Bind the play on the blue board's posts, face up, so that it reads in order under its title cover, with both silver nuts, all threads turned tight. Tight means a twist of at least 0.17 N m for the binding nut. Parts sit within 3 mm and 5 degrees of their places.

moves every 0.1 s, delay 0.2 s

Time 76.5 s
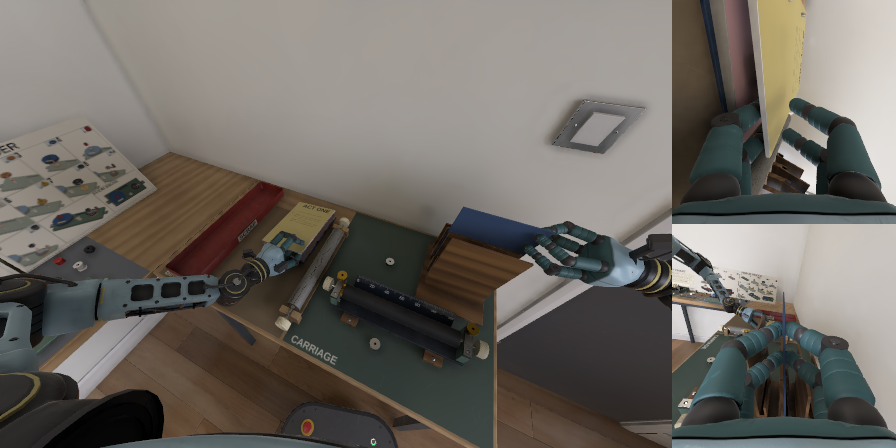C547 R593582318410500543543483589000t518494631i519506631m481506631r481494630e614592223 L471632356552529580501406533018t518515631i519482635m481481635r481507627e387575278

Lr500508501
Lt500499500
Lr500503500
hold
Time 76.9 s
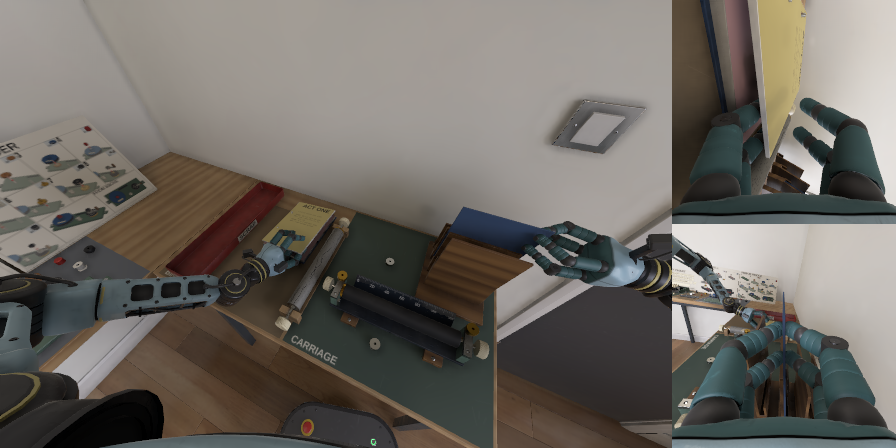C547 R593582318410500543543483589000t518494631i519506631m481506631r481494630e614592223 L471632356552529580501406533026t518524631i519482635m481481635r481519630e387575278

hold
R500490497 L497500493
R500478494 L493500487
R499462491 L490499481
R497449489 L488496479
R496441489e511483498 L489487479
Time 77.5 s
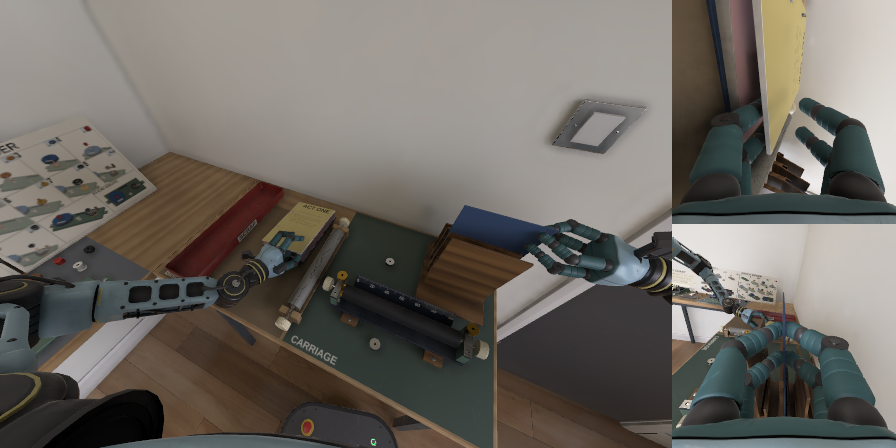C547 R593580317410500543543483589000t518494631i519506631m481506631r481494630e615591223 L470632354552529580501406533025t518523632i519482635m481481635r481521630e386574277

R495438489 L491478481499502500500
R494435488i500465473r500531478e509486507 L494472483497507503500
R493436489e508487510 L497473486495513506500
R494450491 L500478489495515506500
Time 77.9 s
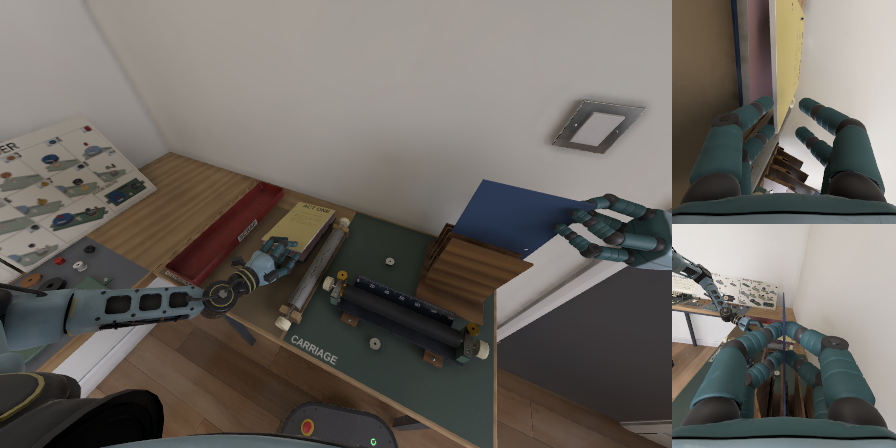C547 R593561314410501544543483589000t518494631i519506631m481506631r481494630e619586222 L467628347552529580501406534026t518523632i519481635m481482635r481521630e383570272

R496467494 L501485492496514504500r500501501
R497480496 L502489494496512503500
R498484497 L502491495496510502500
R498485497 L503491495497510502500
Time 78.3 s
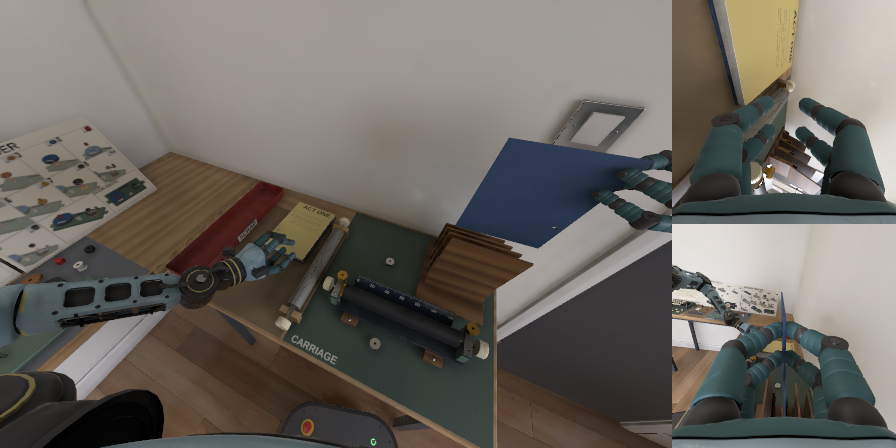C547 R591543312410501543543483589000t518494631i519506631m481506631r481494630e621582225 L467621343562537570512408538025t518523632i519481635m481482635r481522630e379561267

R498486497e501499506 L503491495497510502500
R497486497e500501508 L503491495497510502500
R496486497502500500500e499502509 L503490495497511501500e499489503
R492488498505499497500e499502505 L504488494498514500500e501487505
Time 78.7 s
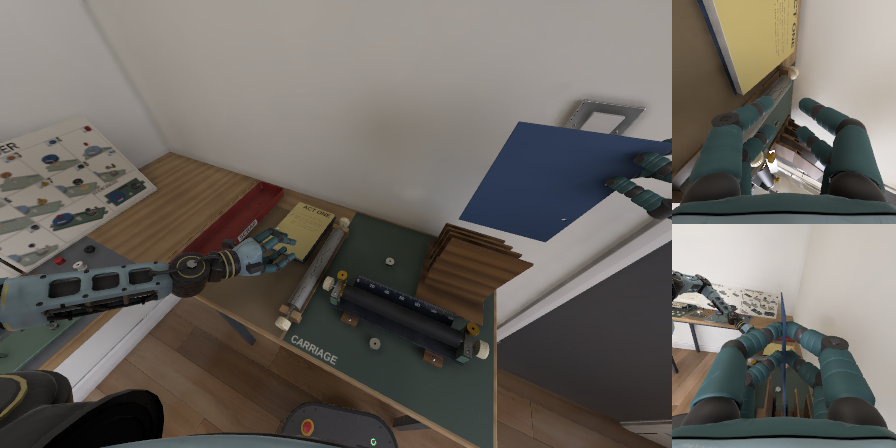C547 R590537311410500543543483589000t518494631i519506631m481506631r481494630e622580226 L468618341568542560520410540025t518523632i519481635m481482635r481523631e378558266

R487489498508498495500 L505487494498516500500
R484490498509498493500 L505487494497518500500
R483491498510498492500 L505489493497519500500
R474499498515497487500 L506486491497524498500
